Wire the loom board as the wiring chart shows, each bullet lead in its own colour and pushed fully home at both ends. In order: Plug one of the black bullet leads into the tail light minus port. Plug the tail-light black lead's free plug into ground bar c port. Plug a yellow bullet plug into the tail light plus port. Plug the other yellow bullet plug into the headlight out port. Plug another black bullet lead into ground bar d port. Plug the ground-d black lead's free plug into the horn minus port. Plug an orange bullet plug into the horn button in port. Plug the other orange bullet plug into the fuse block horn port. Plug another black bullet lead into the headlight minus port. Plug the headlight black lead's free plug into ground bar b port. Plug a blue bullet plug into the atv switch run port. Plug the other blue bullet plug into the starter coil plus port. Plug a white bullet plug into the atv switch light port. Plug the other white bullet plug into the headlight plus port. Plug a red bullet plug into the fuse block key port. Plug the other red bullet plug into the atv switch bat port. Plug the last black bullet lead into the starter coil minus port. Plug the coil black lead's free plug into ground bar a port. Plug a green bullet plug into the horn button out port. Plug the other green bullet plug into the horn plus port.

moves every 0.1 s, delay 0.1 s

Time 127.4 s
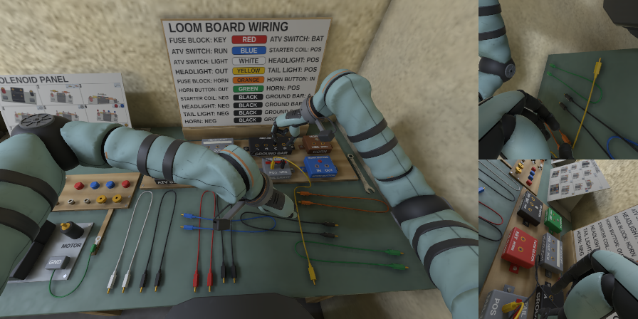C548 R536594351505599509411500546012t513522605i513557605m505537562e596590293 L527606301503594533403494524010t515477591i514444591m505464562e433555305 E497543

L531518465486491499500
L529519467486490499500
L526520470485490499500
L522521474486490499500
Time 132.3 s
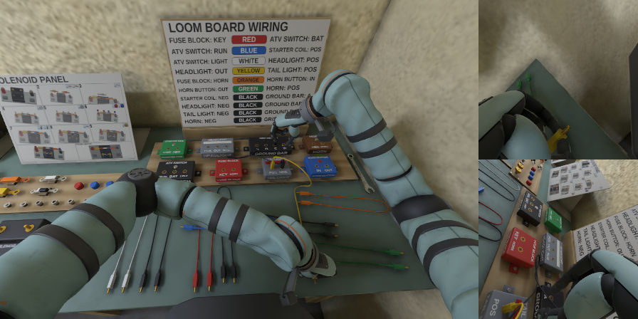C548 R535594351505599509411500546012t513522605i513557605m505537562e595590293 L550634275500600495400500499002t515472590i516452590m505463554e457580299 E497543

R500498499494497503500 L497486505505502498500t502484491i503514492
R500497498490495507500 L495475512511505497500t502481489i503516490
R501496497488494508500 L491472522515507497500t503481489
R501496495487494508500 L488472532516507498500t503481489i503516490
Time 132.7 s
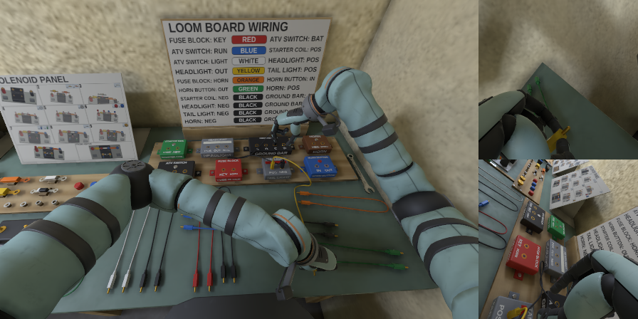C548 R535594351498600499409499541012t513522605i513557605m505537562e595588294 L548627280503600506400502504001t514471590i516453590m505463553e455576301 E497543

R501495493486494508500 L486474538516507498500
R501495492487494508500 L484477542515507497500
R501495491487494508500 L483479545515507497500
R501496490487493508500 L483481545515506497500
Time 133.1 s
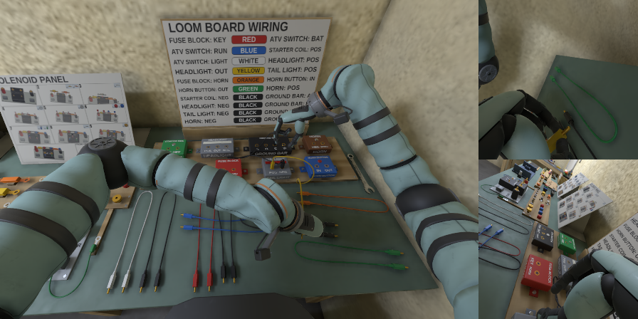C548 R536592347487597478406495533012t513522605i513557605m505537562e596585295 L542616298509595528401504515000t514471590i516453591m505463553e446566305 E497543

R500497489487493508500 L484483546515506497500
R500499488487494508500 L484486545515507497500
R499501488487494508500 L484488542516507497500
R498503488487494508500 L486491536517507497500
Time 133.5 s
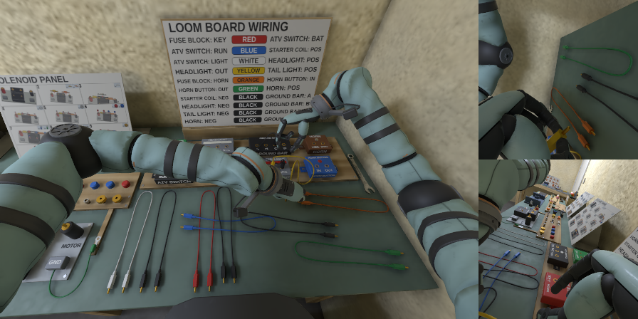C548 R536592342478588457404488525012t513522605i513557605m505537562e597584296 L536609319517586548404504527000t514471590i516453591m505463553e436559305 E497543

R497507486488495507500 L489495526517507497500
R496509486491496505500e495511497 L492499515516506497500
R497506490 L496500506510504498500
R498501495499499501500 L499499501
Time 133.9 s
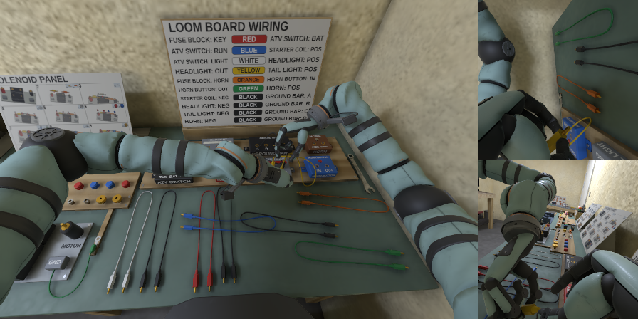C548 R535595336474578443404483521012t513522605i513557605m505537562e596586294 L532608330526572565407501536000t514471590i516453591m505463553e429560304 E497543

L500498499501500500500
hold
hold
R498505496499504503500
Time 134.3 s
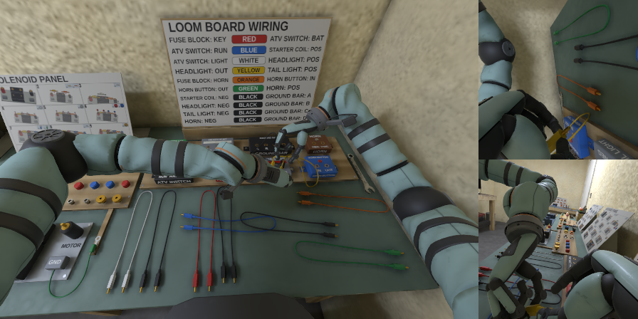C548 R535595336474577442404482520012t513522605i513557605m505537562e596587294 L532608330526571566407500537000t514471590i516453591m505463553e429561304 E497543

R497512492498506506500
R496513490498504505500
R496510490
R496508492 L499499499
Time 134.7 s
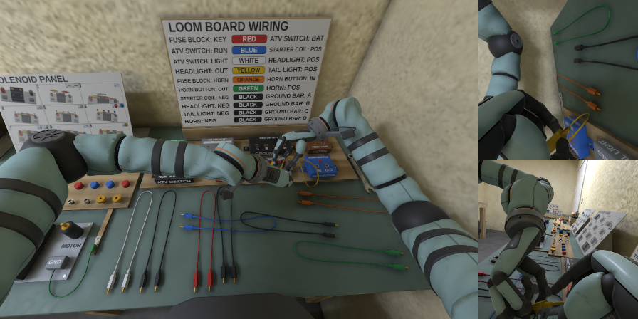C548 R534600333466574442406477526012t513522605i513557605m505537562e596594290 L532608330526571566407500537000t514471590i516453591m505463553e429561304 E497543

R496506494
R497503496
R498500497
R499499498
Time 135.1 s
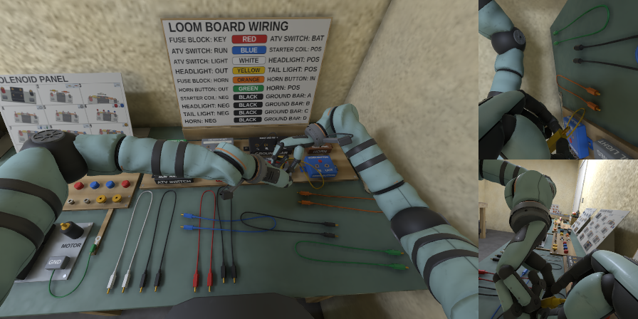C548 R533602331466574442406477526012t513522605i513557605m505537562e596596288 L532608330526571566407500537000t514471590i516453591m505463553e429561304 E497543

Rm500500501
Rt500503500i500497500
R499500500t500506500i500495500
R500501501i500494500
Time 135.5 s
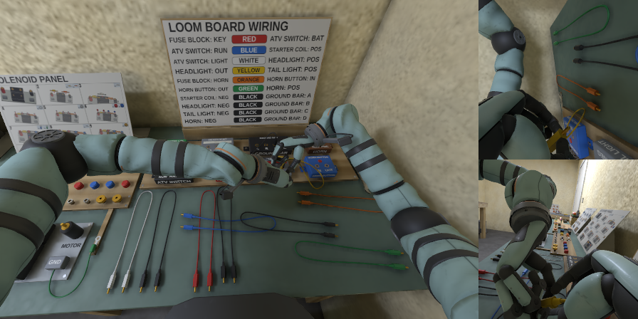C548 R533602331466574442406477526011t513523605i513556606m505537562e596596288 L532608330526571566407500537000t514471590i516453591m505463553e429561304 E497543

Rt500505500i500494500
Rt500505500i501494500
Rt500505500i501494500
Rt500501499i500497499
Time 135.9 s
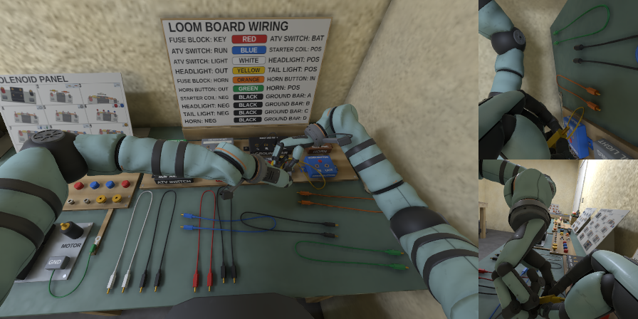C548 R533603332466574442406477526003t513528605i513550606m505537562e596596288 L532608330526571566407500537000t514471590i516453591m505463553e429561304 E497543

Rt500507498i501492498m500500499
Rt501513496i502486495m500500497
Rt501516495i503484494
Rm500500497
Rm500500497
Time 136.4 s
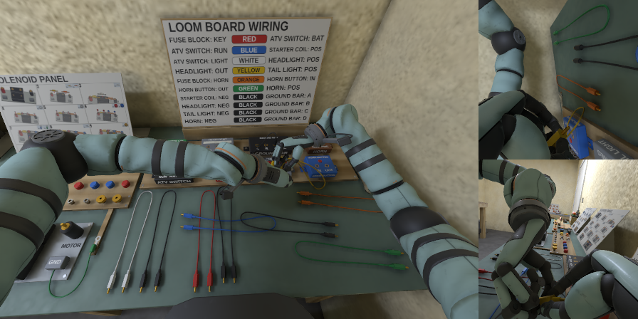C548 R533603332466574442406477526001t513529605i514548606m505537560e596596288 L532608330526571566407500537000t514471590i516453591m505463553e429561304 E497543

hold
Rm500500497
hold
Lt503485492i502513493
Rm500500498 Lt501495498i501505498
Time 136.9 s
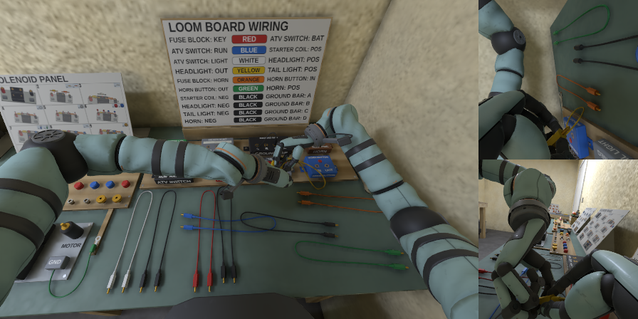C548 R533603332466574442406477526001t513529605i514548606m505537557e596596288 L532608330526571566407500537000t514471590i516453591m505463553e429561304 E497543

Lt500501500i499500500
Lt500501500i500499500
Rm500500498 Lt500502499i500499499
Lt500502499i500498499
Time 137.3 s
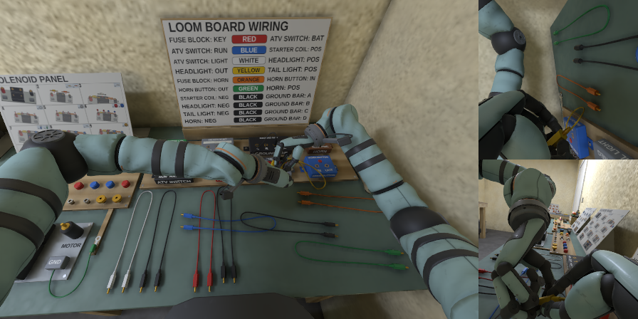C548 R533603332466574442406477526001t512529605i514548606m505537555e596596288 L532608330526571566407500537003t514473591i516451592m505463553e429561304 E497543

Lt500505500i499494499m500500501
Rm500500498 Lt500506501i498492500m500501505
Lt500504501i499493500m500501506
Lt500501500i499497500m500501506
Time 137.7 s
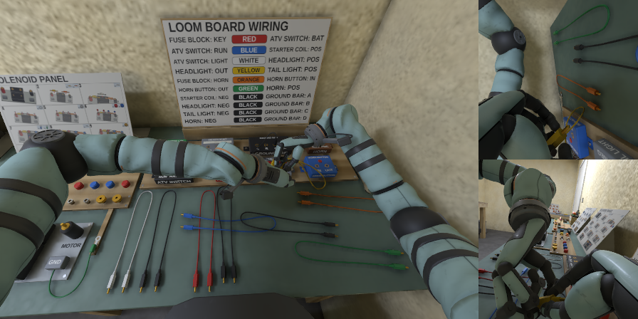C548 R533603332466574442406477526001t512529605i514548606m505538554e596596288 L532608330526571566407500537011t514478590i515445591m505463556e429561304 E497543

Lm500500505
hold
hold
hold
R499497500501501499500 L499498498
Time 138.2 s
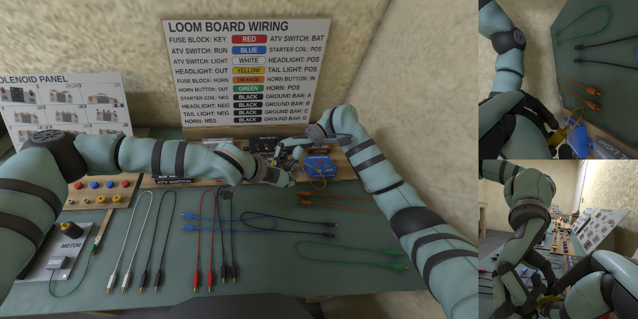C548 R533603332466574442406477526001t512529605i514548606m505538553e596596288 L532608330526571566407500537012t514478590i514443591m505464562e429561304 E497543

R498490504503503497500 L496497493
R495484509505505495500 L491497486
R489482514507508492500 L484495480
R482483519509510490500 L477492477
